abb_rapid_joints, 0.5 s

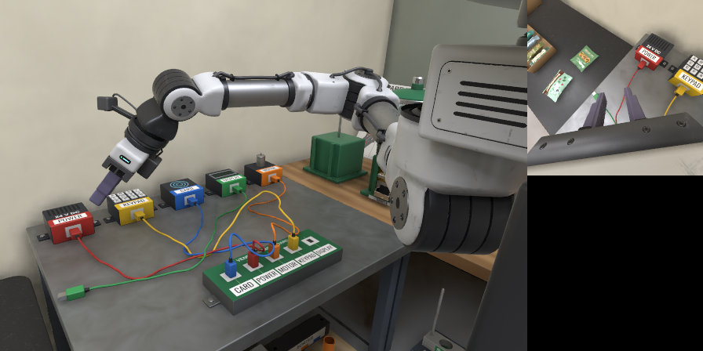R joints 41 100 -83 121 81 -58 -146, 713 249 1014, 40 48 -78, 78 -62 1, 32. Torso joints 627. Base. Camera 75 409 1286, 72 -59 -36, -62 -78 3
MoveAbsJ [41.3,99.8,-82.6,120.7,80.9,-58.2,-145.7], vmax, fine, tool0;
g_MoveTo 32.4;
Set_torso [626.6];
Set_base [0.0,0.0,0.0];

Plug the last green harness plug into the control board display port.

MoveAbsJ [37.4,92.0,-90.3,125.2,68.9,-49.2,-148.1], vmax, fine, tool0;
Set_base [0.1,0.0,0.0];
